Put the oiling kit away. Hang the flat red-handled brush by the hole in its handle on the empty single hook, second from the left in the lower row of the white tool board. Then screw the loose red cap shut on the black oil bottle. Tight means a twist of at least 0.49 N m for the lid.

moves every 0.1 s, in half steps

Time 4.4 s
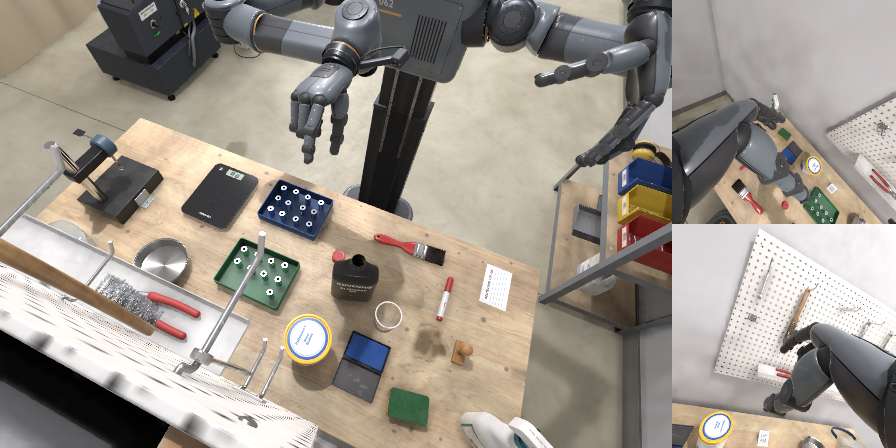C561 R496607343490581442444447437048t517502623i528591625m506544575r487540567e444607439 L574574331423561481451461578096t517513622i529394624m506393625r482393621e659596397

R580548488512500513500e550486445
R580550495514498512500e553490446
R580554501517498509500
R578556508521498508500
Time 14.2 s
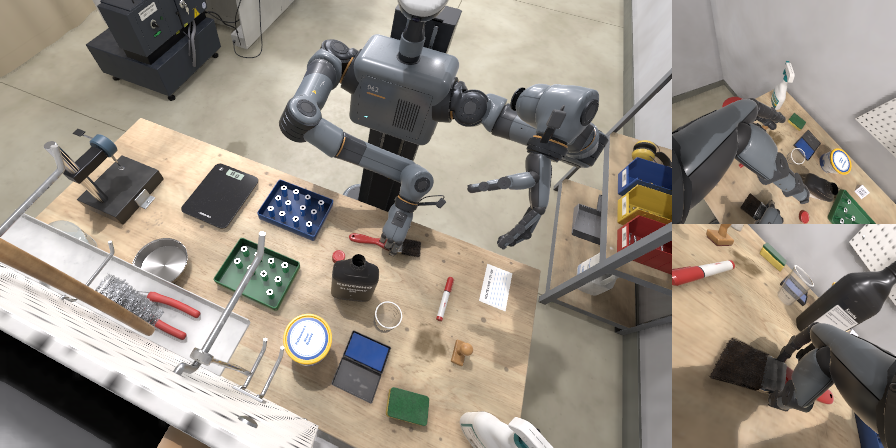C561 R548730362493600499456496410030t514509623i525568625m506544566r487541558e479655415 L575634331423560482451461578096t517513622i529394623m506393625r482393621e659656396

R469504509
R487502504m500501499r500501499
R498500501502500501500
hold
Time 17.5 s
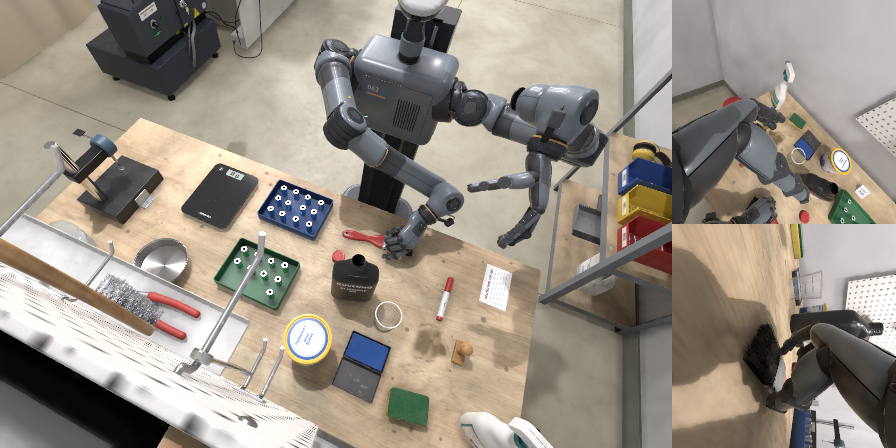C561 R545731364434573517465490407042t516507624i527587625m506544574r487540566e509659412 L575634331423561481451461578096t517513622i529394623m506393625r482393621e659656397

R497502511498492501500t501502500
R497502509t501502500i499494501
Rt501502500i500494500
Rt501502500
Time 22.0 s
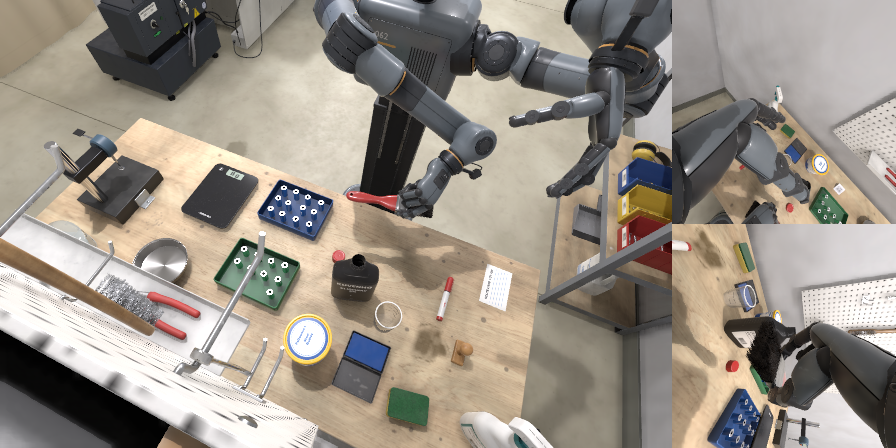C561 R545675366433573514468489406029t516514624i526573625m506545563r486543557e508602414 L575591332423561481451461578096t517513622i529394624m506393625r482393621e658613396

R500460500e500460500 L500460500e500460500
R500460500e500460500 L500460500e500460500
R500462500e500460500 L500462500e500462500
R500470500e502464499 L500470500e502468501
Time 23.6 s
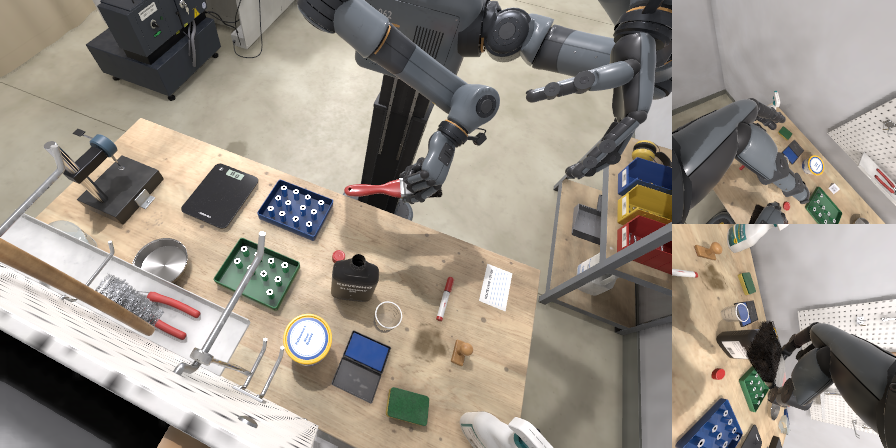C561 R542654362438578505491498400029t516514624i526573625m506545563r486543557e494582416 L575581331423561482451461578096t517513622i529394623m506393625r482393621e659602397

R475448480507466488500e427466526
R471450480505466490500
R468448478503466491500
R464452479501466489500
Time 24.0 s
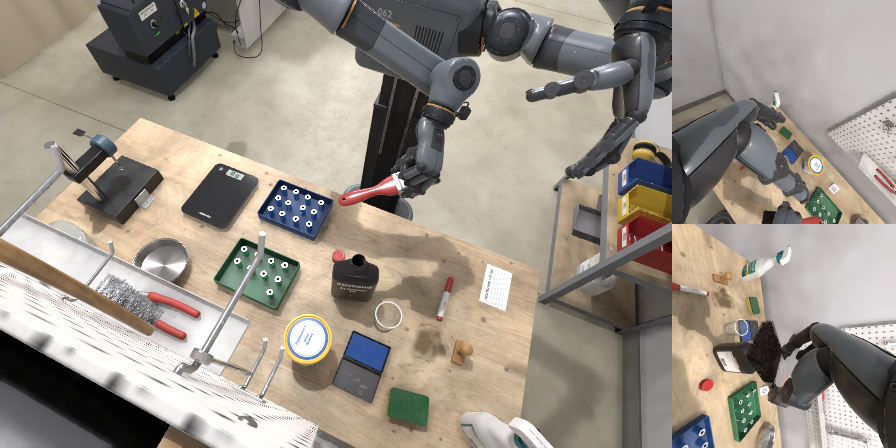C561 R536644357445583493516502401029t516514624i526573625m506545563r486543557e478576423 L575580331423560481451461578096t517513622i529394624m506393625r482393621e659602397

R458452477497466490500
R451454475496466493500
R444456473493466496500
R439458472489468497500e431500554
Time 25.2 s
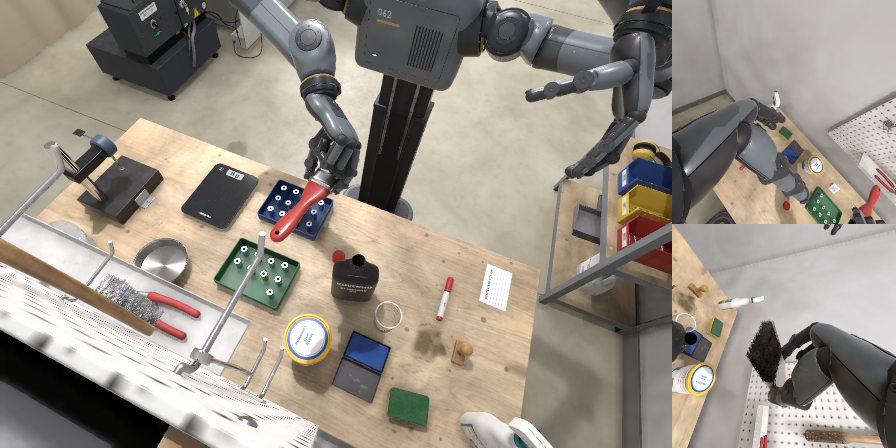C561 R493619338467570437574478436029t516514624i526573625m506545563r486543557e439583457 L575580331423561482451461578096t517513622i529394624m506393625r482393621e659602397

R402480486471486515500
R402482486472488517500
R402486488474490518500
R402488488475492520500
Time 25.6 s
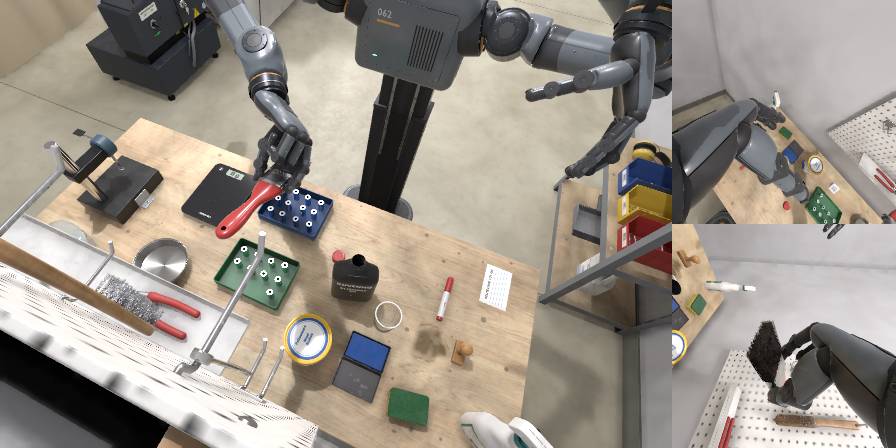C561 R472615335466551421582476449029t516514624i526573625m506545563r486543557e433591466 L574580331423561482451461578096t517513622i529394624m506393625r482393621e659602397

R405488489473494523500
R403492490473496523500
R403494490473498523500
R408494486475498522500
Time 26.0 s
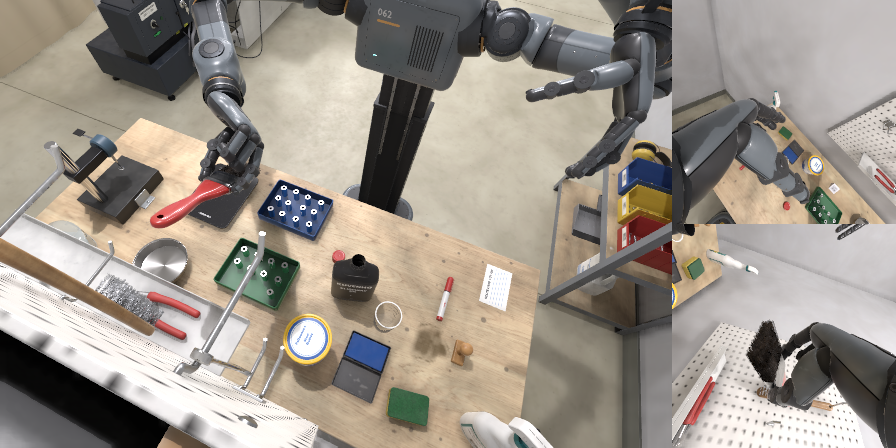C561 R451612332462529412588481456029t516514624i526573625m506545563r486543557e430604471 L575580331423561482451461578096t517513622i529394623m506393625r482393621e659602397

R428500476484500515500t506539489
R459504467492500507500
R484502474
hold
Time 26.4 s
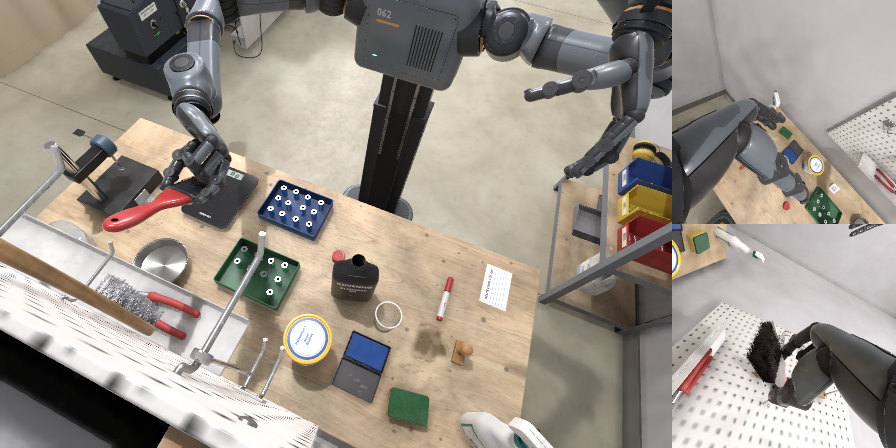C561 R440612327461520410589484458028t515514624i526573625m506545563r486543557e430612467 L574580331423561481451461578096t517513622i529394624m506393625r482393621e659602397

L502500501
hold
hold
hold
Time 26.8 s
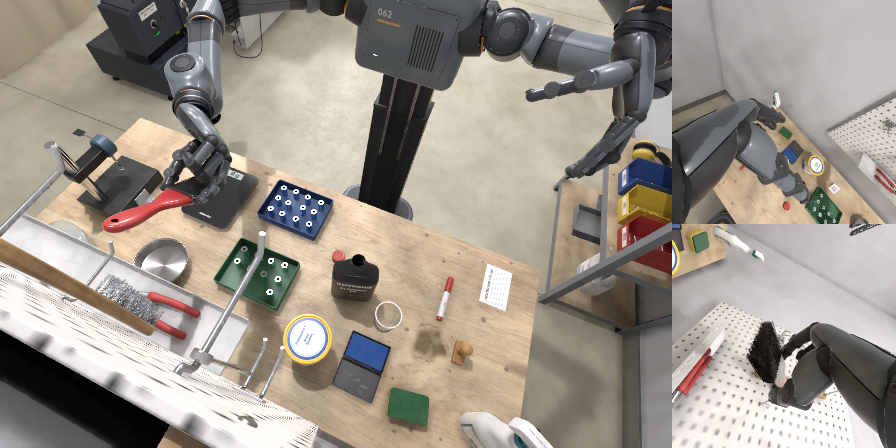C561 R440612327461520410589484458028t515514624i526573625m506545563r486543557e430612467 L575580332423561481451461578096t517513622i529394624m506393625r482393621e659602397

hold
R499500498
R500498500
hold
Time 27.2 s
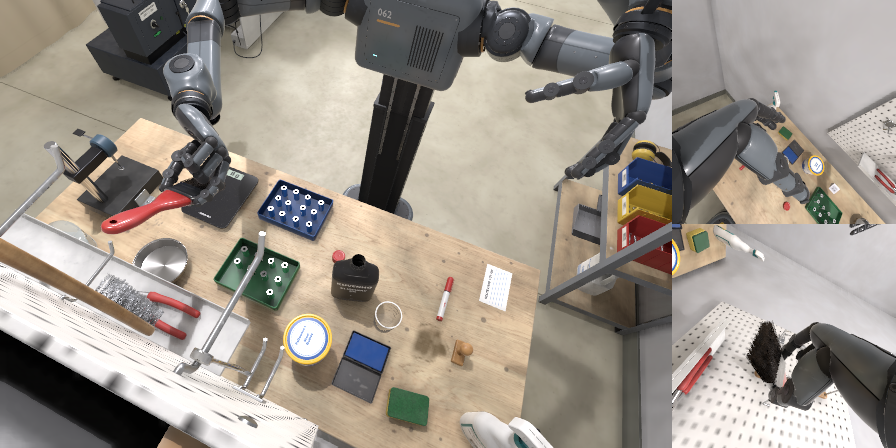C561 R440612326461520410589484458028t515514624i526573625m506545563r486543557e430612467 L575581331423561482451461578096t517513622i529394624m506393625r482393621e659602397

hold
hold
R496500495502502499500
R493500490505504496500
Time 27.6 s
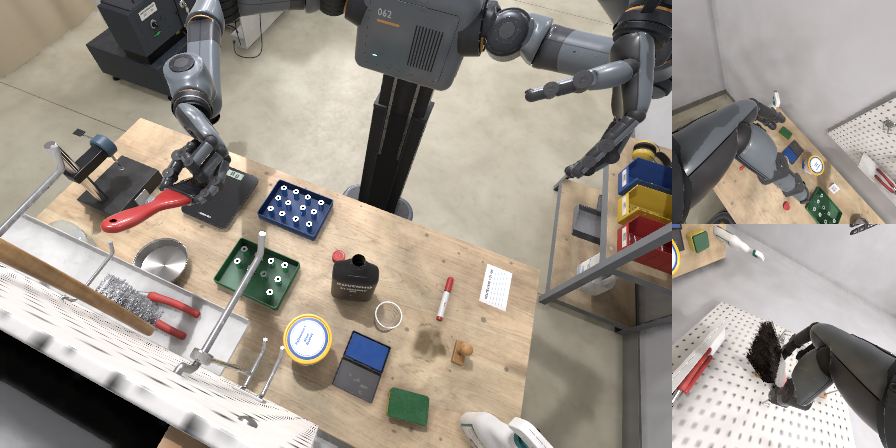C561 R439612326460520410589484457028t515514624i526573625m506545563r486543557e430611467 L574580332423561481451461578096t517513622i529394624m506393625r482393621e659602397

R495502491
R496506495
R497508497
R498508499
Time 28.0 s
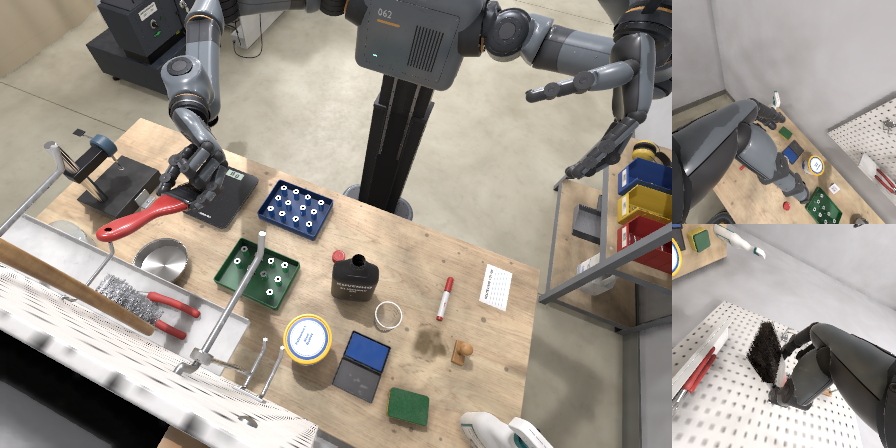C561 R439613325460522411588484456028t515514624i526573625m506545563r486543557e431610465 L575581331423561481451461578096t517513622i529394624m506393625r482393621e659602397

R499510498
R499510496
R498510494
R498512492
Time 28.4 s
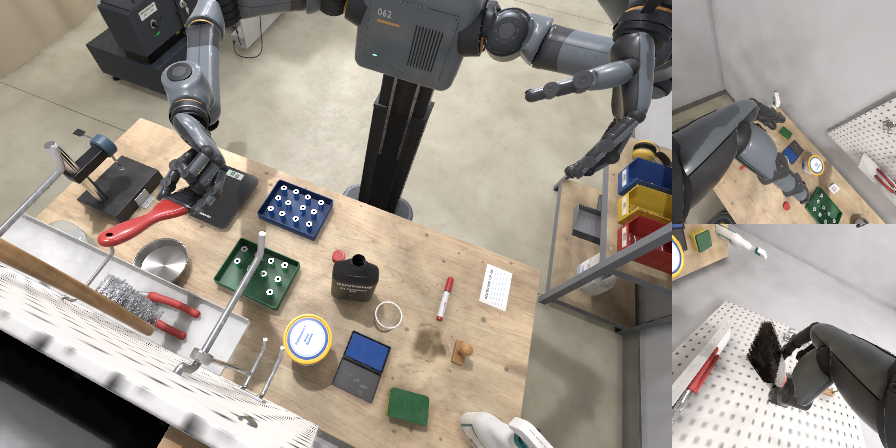C561 R438615324460523411588484456028t515514624i526573625m506545563r486543557e431612465 L574581331423561481451461578096t517513622i529394623m506393625r482393621e659602397

R498512494
R498510494
R499506498
R500502500
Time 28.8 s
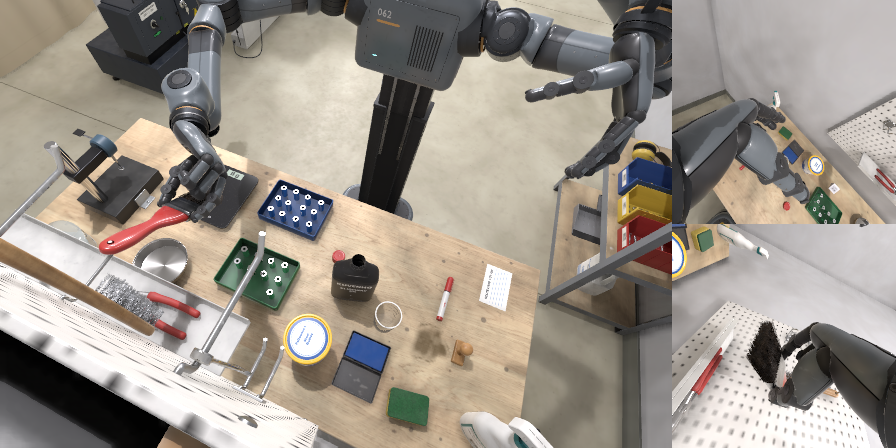C561 R438618322460522411588484456028t515514624i526573625m506545563r486543557e432614463 L574581331423561481451461578096t517513622i529394623m506393625r482393621e659602397

hold
hold
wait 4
R501504498506500498500
R498506494511500497500
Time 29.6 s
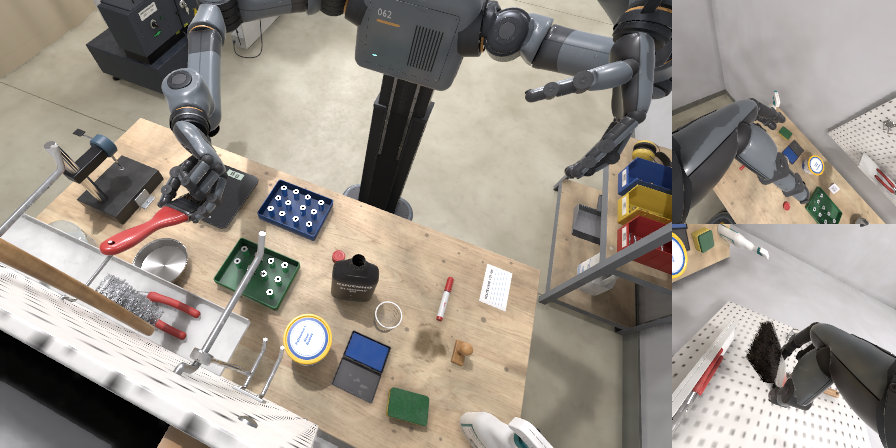C561 R438618322460523411588484456028t515514624i526573625m506545563r486543557e432613463 L574581331423561481451461578096t517513622i529394624m506393625r482393621e659602397

R496504495511500497500t509539489
R497506497510500497500
R498514494504500499500
R495520491498500501500
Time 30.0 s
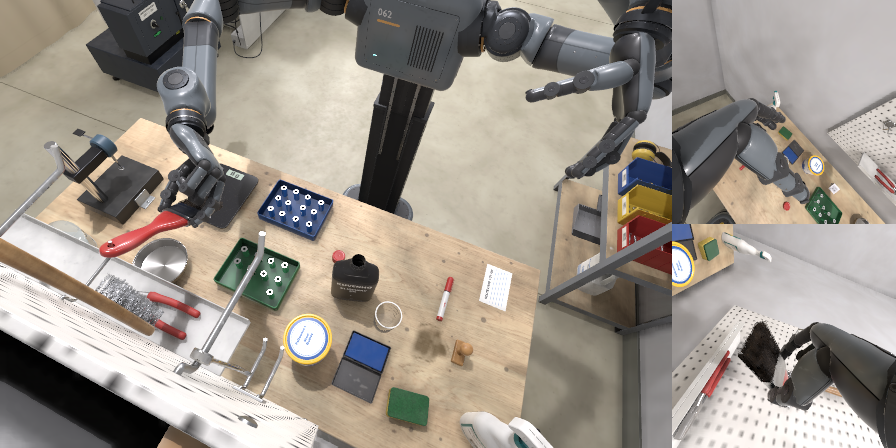C561 R437620321460530413588485455029t516514624i526573625m506545563r486543557e432608461 L575581331423561481451461578096t517513622i529394623m506393625r482393621e659602397

R494528487494500502500
R493532485492500502500
R492532481493500504500
R492532481493500504500
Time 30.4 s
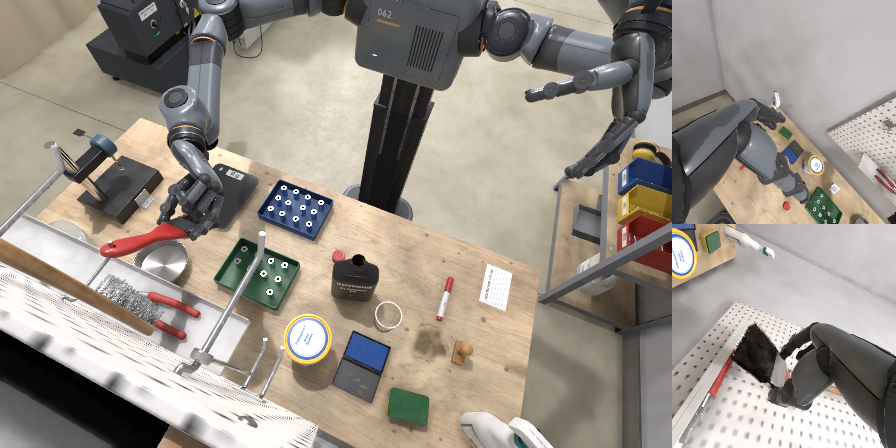C561 R435625317460525412588485455029t516514624i526573625m506545563r486543557e434617458 L574581331423561481451461578096t517513622i529394624m506393625r482393621e659602397

R494530481490500503500
R494530479490500503500
R491528476491500505500
R488528474489500505500
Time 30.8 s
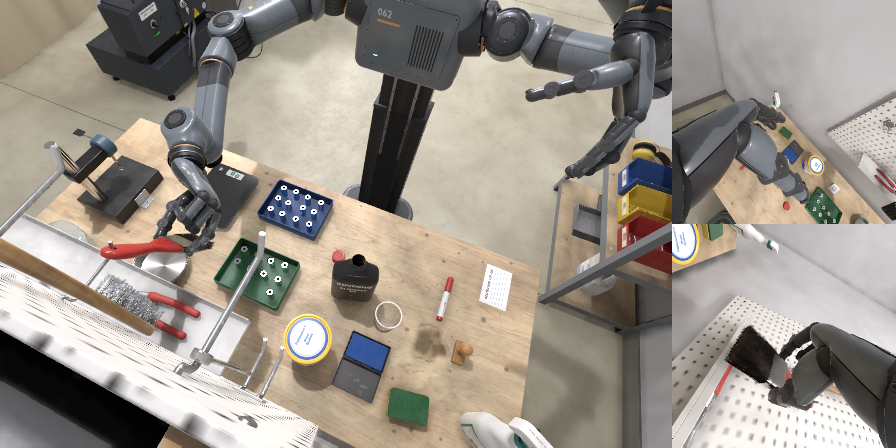C561 R434630313459518410589484456029t515514624i526573625m506545563r486543557e438628453 L575580332423561481451461578096t517513622i529394623m506393625r482393621e659602397

R488524474487500506500
R488520474485500507500
R488516474485500507500
R488512474487500506500
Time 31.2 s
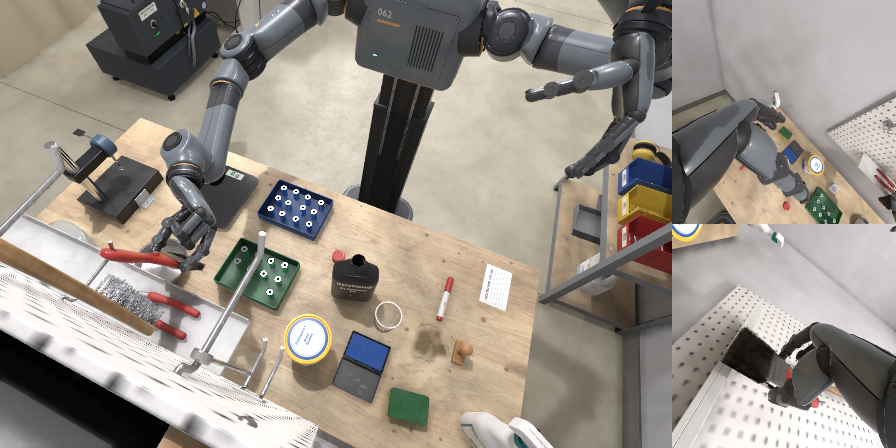C561 R431633308459506409590484459029t516514624i526573625m506545563r486543557e445637447 L575581331423561481451461578096t517513622i529394623m506393625r482393621e659602397

R489508476491500505500
R489504478
R493502483498502501500
R494500487
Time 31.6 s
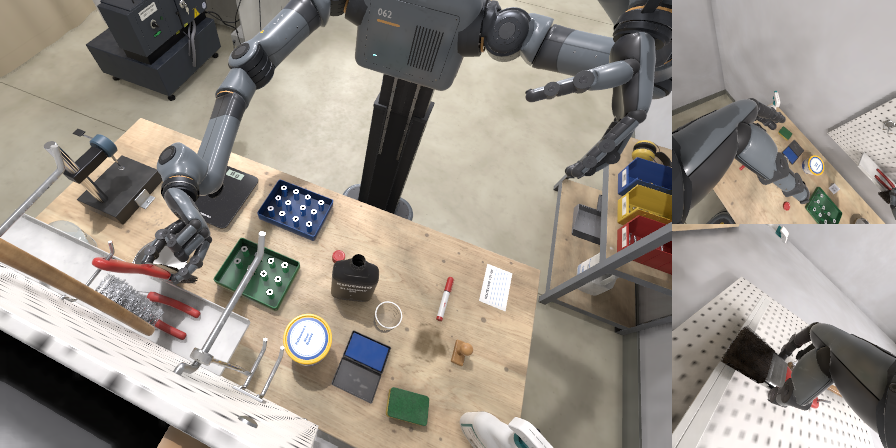C561 R429634303459500409590484460029t516514624i526573625m506545563r486543557e450637441 L575581331423561481451461578096t517513622i529394624m506393625r482393621e659602397

hold
hold
hold
Rt503521497i498480495
Rt501500500i500499500
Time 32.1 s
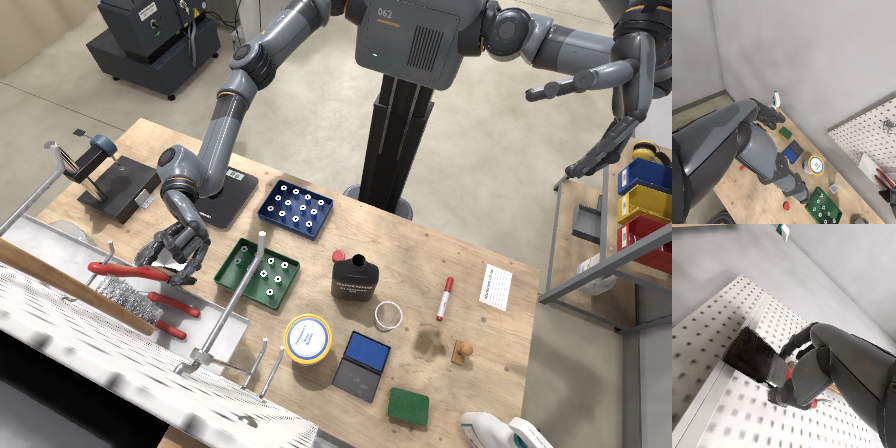C561 R429634302459499409590484459029t516514624i526573625m506545563r486543557e450637440 L575580332423561481451461578096t517513622i529394623m506393625r482393621e659602397

Rt500499500i500501500
Rt501499500i500501500
Rt500499500i500502500
Rt500498500i500502500
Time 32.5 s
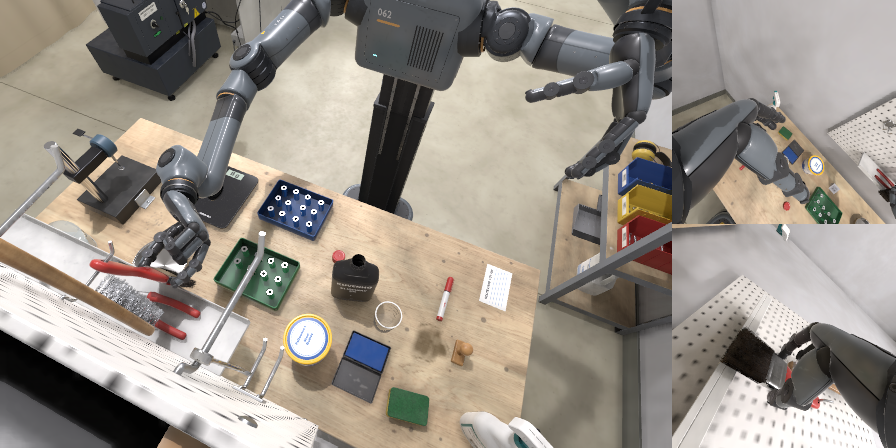C561 R428635301458500409590484459033t516511624i526576625m506545563r486543557e450637440 L574581331423561481451461578096t517513622i529394623m506393625r482393621e659602397

Rt501494500i501508500m500499504r500499504
Rt501491500i501513500m500498507r500499505
Rt501493500m500498508r500499505
Rt500497500m500500507r500499505
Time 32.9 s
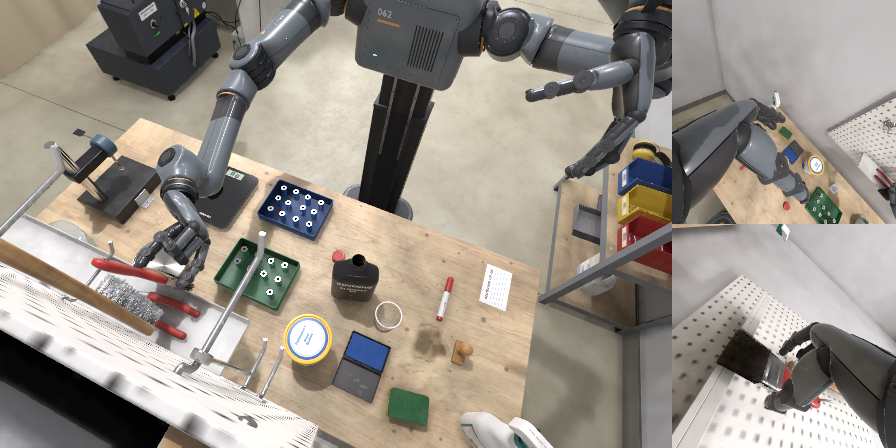C561 R429635302459500409590484459043t517505624i527586625m506543568r487542560e450637440 L575581331423561481451461578096t517513622i529394623m506393625r482393621e659602397

Ri500501500m500501505r500499505
Rr500499504
R505500509
R513502528m500500501
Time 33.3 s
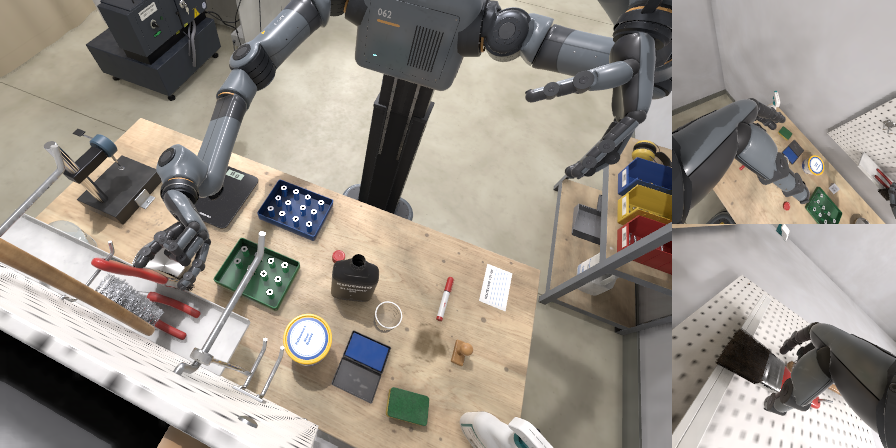C561 R429635302459500409590484459046t517503624i527589625m506544574r487541566e450637440 L575581331423561481451461578096t517513622i529394624m506393625r482393621e659602397

R519506549
R527506567
R530508572
R531508568
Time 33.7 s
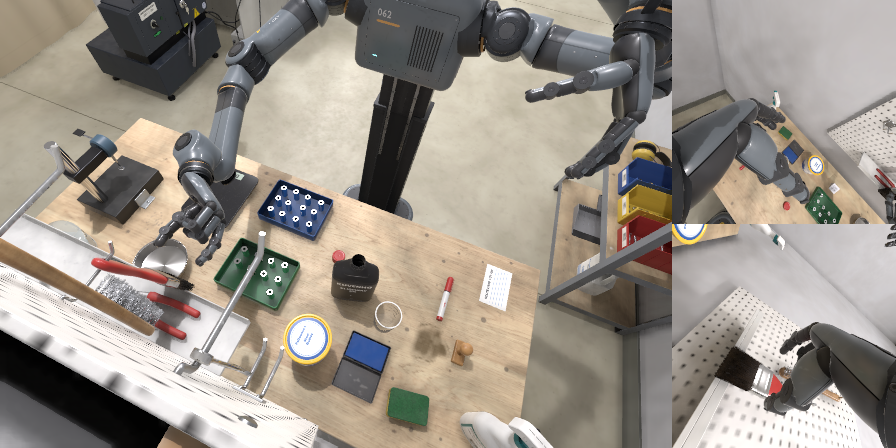C561 R433636313458500409590484459046t517503624i527589625m506544575r487541566e444645455 L574581331423561482451461578096t517513622i529394624m506393625r482393621e659602397

R523506547
R513504521
hold
hold
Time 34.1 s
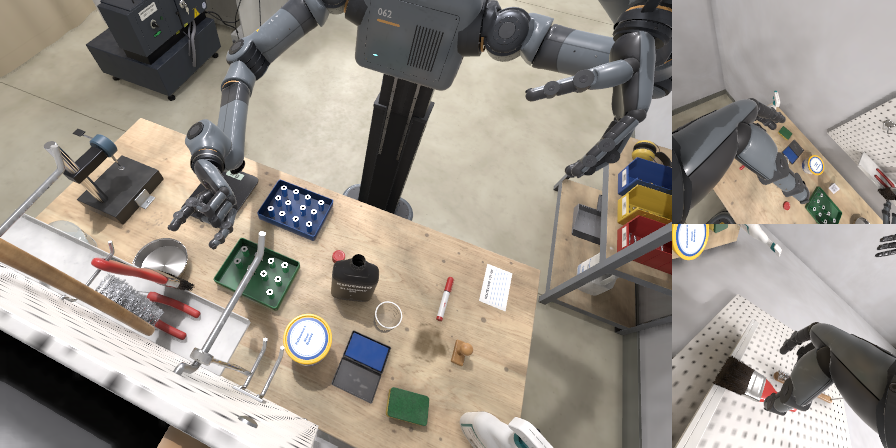C561 R437637321458500409590484459046t517503624i527589625m506544575r487541566e442648462 L575580332423561481451461578096t517513622i529394624m506393625r482393621e659602397

hold
hold
hold
Rt500499500i500503500m500500504
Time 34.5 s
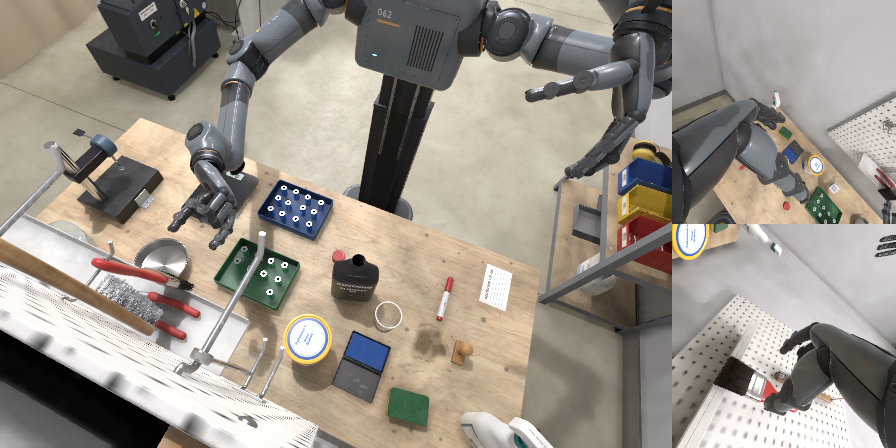C561 R437637321458500409590484459046t517503624i527589625m506544575r487541566e442648462 L574581331423561481451461578096t517513622i529394623m506393625r482393621e659602397

Rt500494500i501509500m500505522
Rt500488499i501511499m500527542
Rt500486498i501514498m500552544
Rm500553528
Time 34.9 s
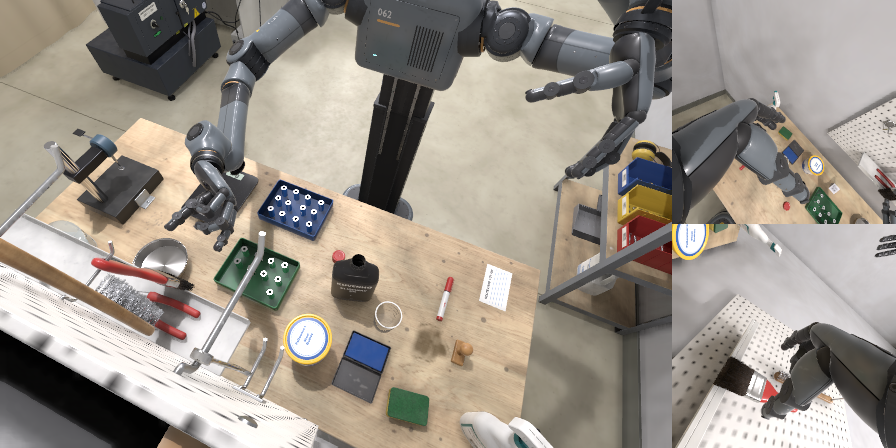C561 R437637321459500409590484459065t516495623i528598625m506555607r487541566e442648462 L575581331423561481451461578096t517513622i529394623m506393625r482393621e659602397

Rm500540509
Rm500520500
hold
hold
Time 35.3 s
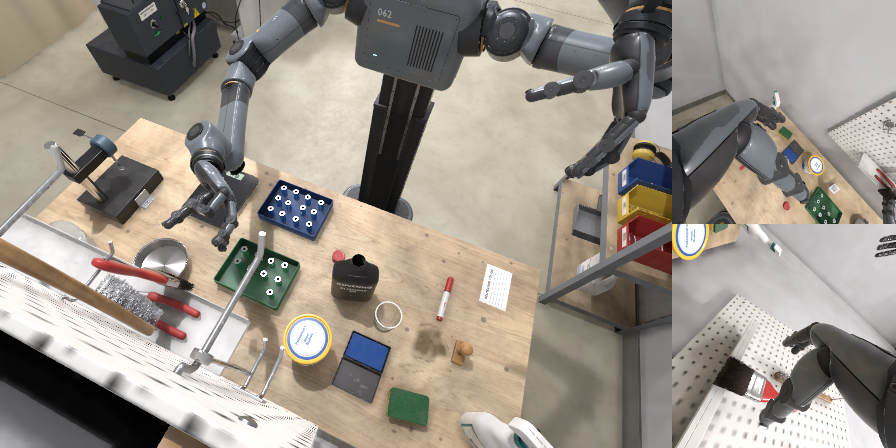C561 R437637321459500409590484459096t516488622i529606623m506605625r487541566e442648462 L575581331423561481451461578096t517513622i529394624m506393625r482393621e659602397

hold
hold
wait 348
R523506506507502504500t500511502i500496501m500495500 L493522498498504501500t500496501i500504501m500504500r500505500
R549514510514506506500t500516502i499491501m500489500 L486548496494508500500m500505500
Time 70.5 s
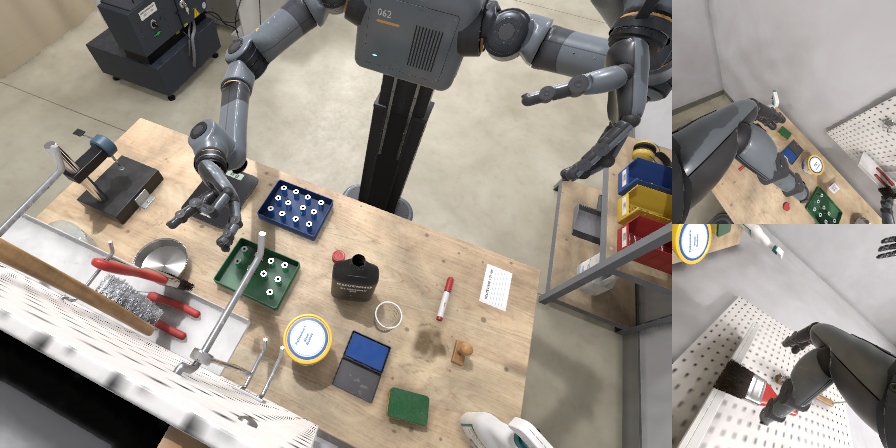C561 R440638322457502410590487458095t516492623i529604624m506605624r487541566e442647462 L573584331422560482453462580096t517511623i529396624m506395625r482396621e659603397

R576522517522508510500t500516501i499489501m500487500 L479576494491514498500i500504501m500505500r500505500
R594528520528510510500t500505500i499488500m500487500 L475590493491516498500t500496501m500501500r500503500
R598530520530512510500t500504500i500495500m500495500 L472598492490518501500t500498501i500502500m500502500
R594530522530510510500i500495500m500495500 L470598490489518499500m500502500
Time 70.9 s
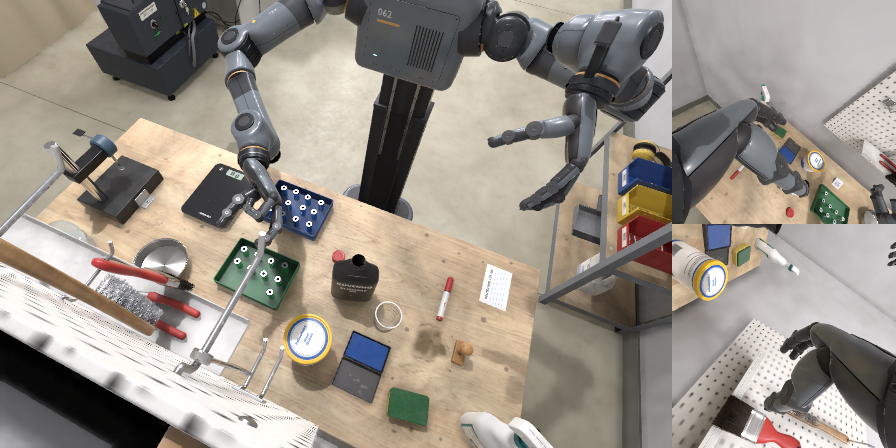C561 R459644326450516415586502450071t516503624i528591625m506591624r487541566e438641463 L568603330421560488463469587092t517507624i528400625m506398625r483400621e660618397

R586534522531508507500t500505500i500499500m500499500 L470598490489518499500
R576536523533506505500t501510500i500497500m500496500r500500499 L468598491489518499500
R566536524534502500500t500501500i500499500m500499500r500500501 L469598493489518499500
R558538526533498498500t500498500i500498500m500498500 L470598492489516499500
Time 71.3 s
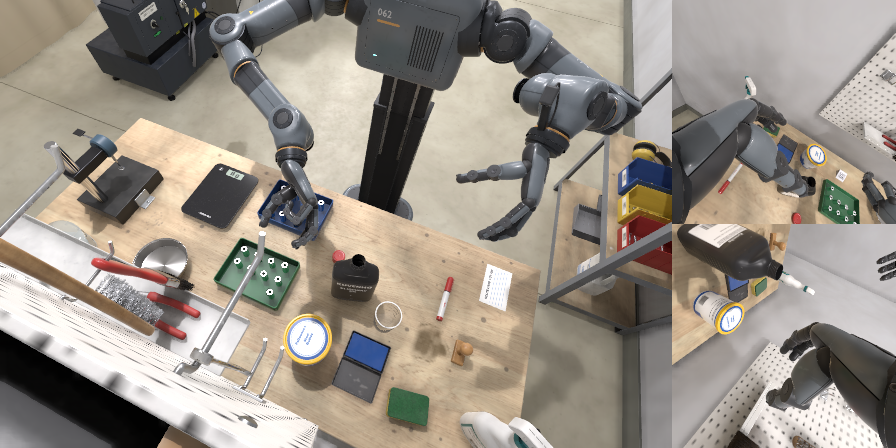C561 R475653331447534422584517449062t517510624i527589625m506589624r487541566e436630457 L561624328420560494475476594090t517507624i528400625m506400625r483400621e660630401

R545540526534496494500 L470596492489516499500e499540519
R535542527533494490500 L470598492489518499500e496538516
R527542527533492486500 L470598490490518501500e491542513
R519546528533490484500 L470598490490518501500
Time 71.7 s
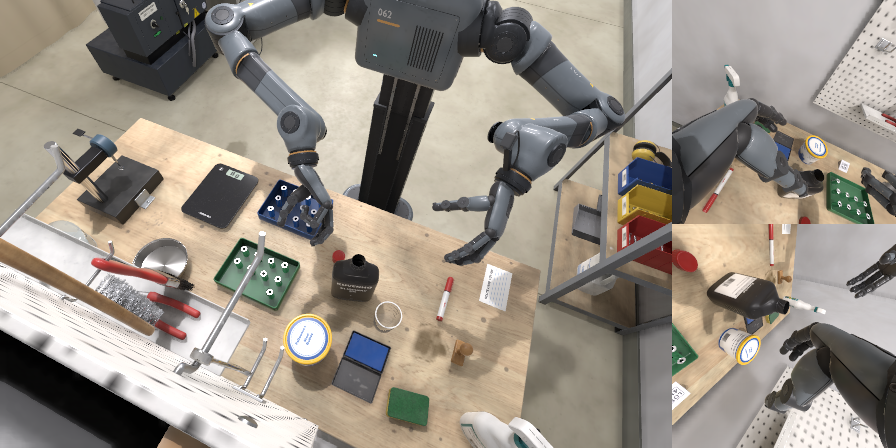C561 R483663337454555431588522458065t517506624i527588625m506588624r487541567e436623454 L554645326420560500488484598090t517507624i528400625m506400625r483400621e659639404

R517542528533490484500e498472494 L470596490489516499500
R515544529533490484500 L469598493489516499500
R515546529533490484500 L469598493489518499500
R515546529533492486500 L468596491489518499500
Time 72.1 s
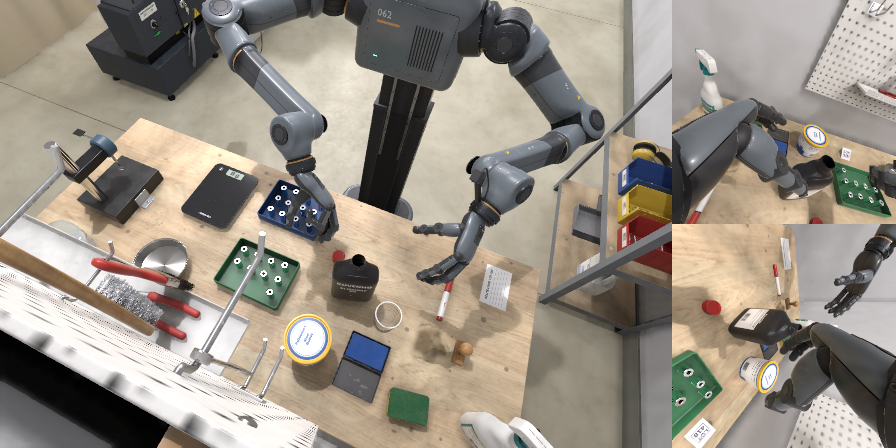C561 R486673344466575443593520470065t517506624i527588625m506588624r487541567e436618453 L548666325421560506501492600090t517507624i528400625m506400625r483400621e655648406

R518548526535492485500 L466594491491516498500
R520548523535492483500 L465594494492514500500
R522548523533490484500 L463592495492514500500
R525546522533490484500 L459586496491512498500
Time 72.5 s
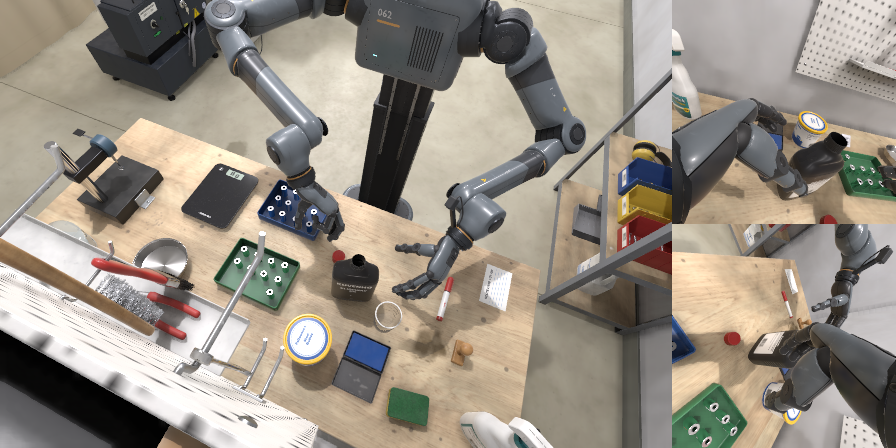C561 R491684350479590461597515481065t517506624i527588625m506588624r487541567e438617449 L540686324422561511513499599090t517507624i528400625m506400625r483400621e648656405

R529546520533490486500 L458566500496508499500
R531548518533492486500 L459546504
R534550515533492484500 L476522503
R535554512531492484500 L492506502
